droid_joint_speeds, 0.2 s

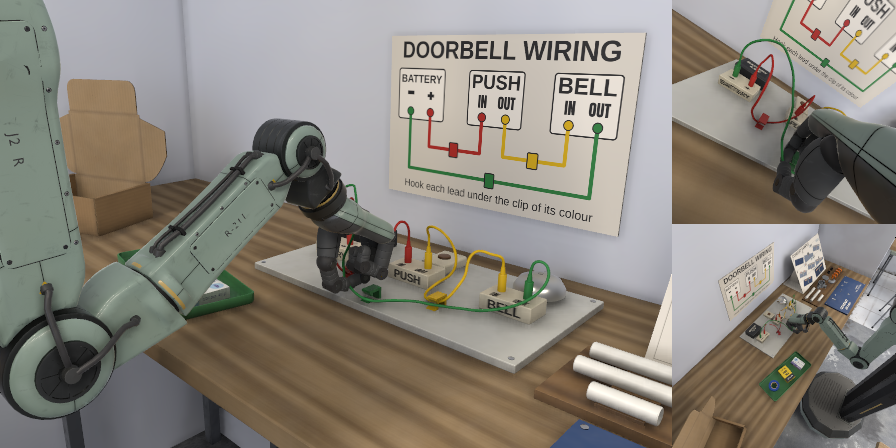R joints 3 -5 128 -1 -87 7, 515 -5 26, 1 5 -100, 99 -16 0, 0, tips 23 46 129, 25 64 130, 8 54 76, -14 52 67. Torso joints 641. Camera -110 -547 377, 71 65 -29, 67 -74 0

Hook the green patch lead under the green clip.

[0.16, 0.02, -0.20, 0.32, 0.17, -0.22, 1.00, 0.000, 0.000, 0.000, 0.000, 0.000, 0.000, 0.000, 0.000, 0.000, 0.000, 0.000, 0.000, 0.001]
